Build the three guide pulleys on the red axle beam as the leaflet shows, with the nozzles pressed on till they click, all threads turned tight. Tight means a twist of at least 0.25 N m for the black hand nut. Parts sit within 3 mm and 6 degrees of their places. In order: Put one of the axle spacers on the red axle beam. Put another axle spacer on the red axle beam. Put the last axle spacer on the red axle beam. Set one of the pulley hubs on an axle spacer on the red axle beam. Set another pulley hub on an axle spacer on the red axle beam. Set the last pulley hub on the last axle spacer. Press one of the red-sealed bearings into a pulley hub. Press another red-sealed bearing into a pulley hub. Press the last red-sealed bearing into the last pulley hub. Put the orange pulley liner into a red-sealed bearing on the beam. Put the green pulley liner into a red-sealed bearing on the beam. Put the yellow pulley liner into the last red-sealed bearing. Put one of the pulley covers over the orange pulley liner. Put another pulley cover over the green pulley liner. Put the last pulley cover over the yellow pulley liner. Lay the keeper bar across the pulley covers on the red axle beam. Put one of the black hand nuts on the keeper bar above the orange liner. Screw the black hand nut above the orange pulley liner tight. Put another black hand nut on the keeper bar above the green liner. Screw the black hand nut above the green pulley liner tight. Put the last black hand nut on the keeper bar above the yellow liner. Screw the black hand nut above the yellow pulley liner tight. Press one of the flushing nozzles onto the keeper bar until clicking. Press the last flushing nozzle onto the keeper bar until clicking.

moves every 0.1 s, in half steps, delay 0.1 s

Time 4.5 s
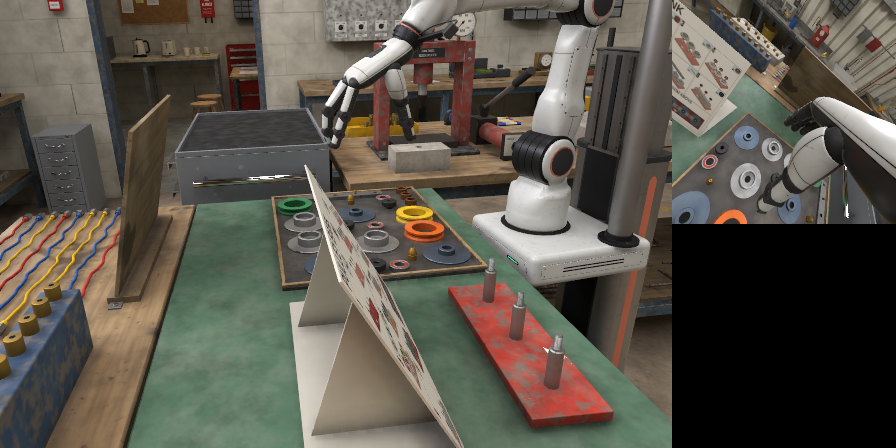C523 R516560517499600500404499473136t521485675i530648677m506649678r482650673l460647646e640500576

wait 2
Ri501500500m501500500r500485502l500497502
Ri503500500m502500500r501441491l502469509
Ri503500500m503500500r502416458l509424494
Rr503430425l510414454
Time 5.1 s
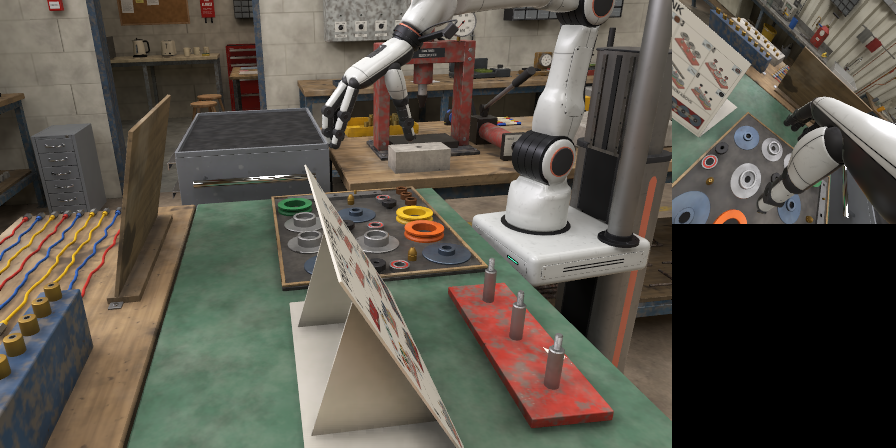C523 R516560517499600499404499473136t521485675i532648677m507649678r483607670l462626654e640500576

Rr502470440l506446436
Rr501494471l501487452
R499500502i501500500r501500495l500502479
Rr501500497l501500495
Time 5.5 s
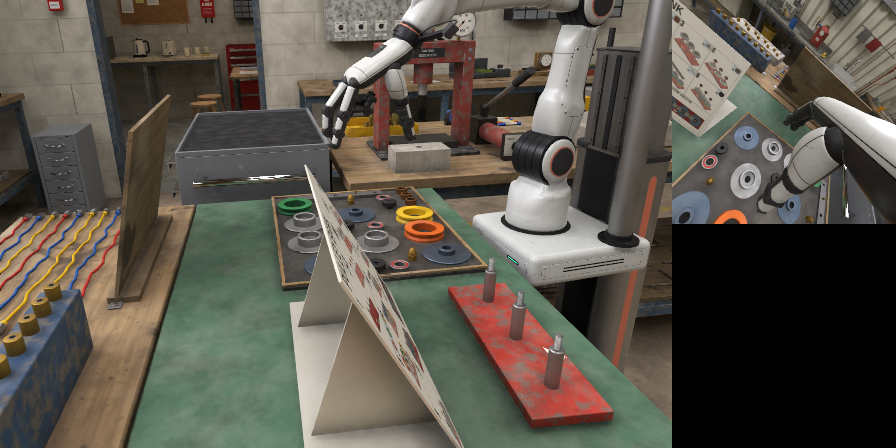C523 R516560517499600500404499473136t521484675i533648677m509649678r485557601l469555591e640500576

Rr500500497l501499496 B497503498
R502498501r500500497l501500497 B488512493
Rr500500497 B478523487
Rr500500497 B469532482
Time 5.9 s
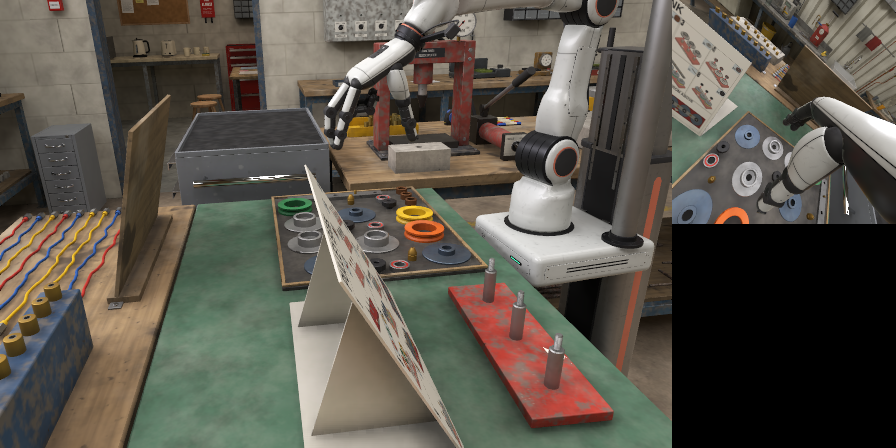C523 R519560517500600499403500475136t521484675i534648677m509649678r486557597l470555585e643500575

B464537479
Rr500500498 B462539478
B465536479
B470531482
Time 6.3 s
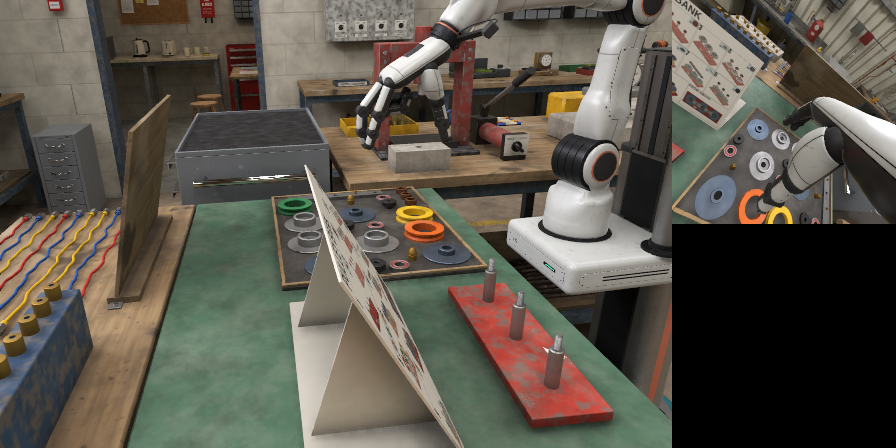C523 R535560512499600500402499481136t521484675i534648677m509649678r486557595l470555585e661500563

B479522487
B490510494
hold
hold
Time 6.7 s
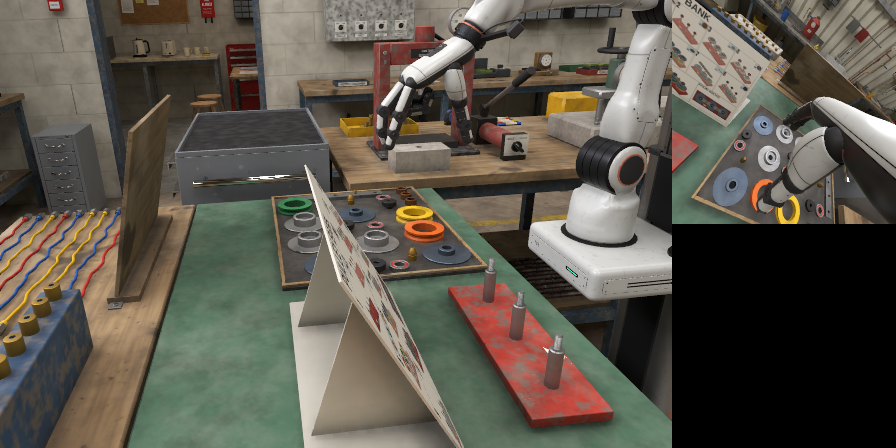C523 R543560510499600500401499484136t521484675i534648677m509649678r486557594l470555585e673500556

hold
hold
hold
hold
R499502502
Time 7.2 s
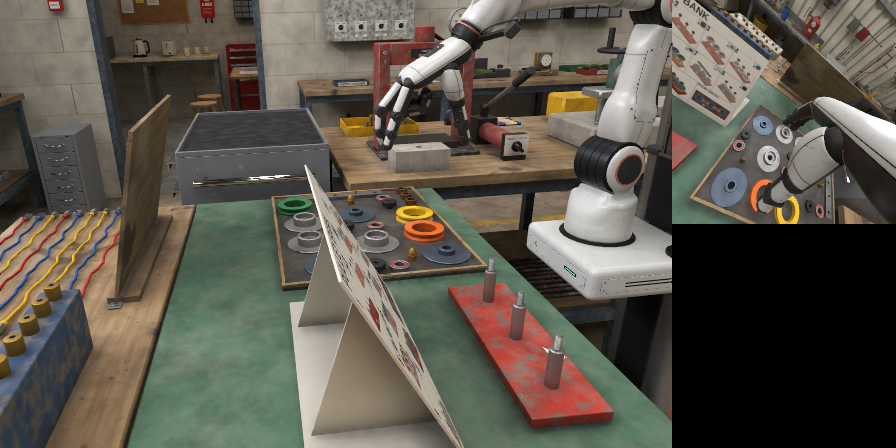C523 R543560510499600500401499484136t521484675i534648677m509649678r486557594l470555585e672500556

R499514502e500514500
R502530501e500532500
R502544501e500542500
R499548502e500542500
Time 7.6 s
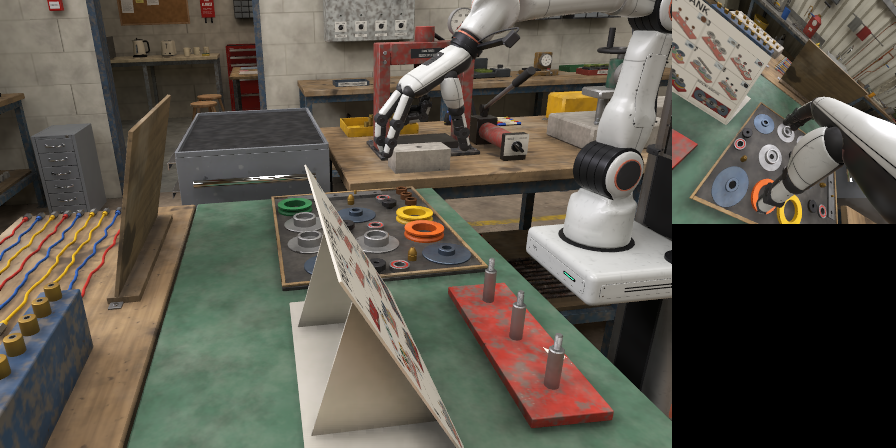C523 R543565510499600500401499484136t521484675i534648677m509649678r486557594l470555585e672503556

R499548502e500542500
R502544501e500542500
R502532501e502540501
R501516502e500530500
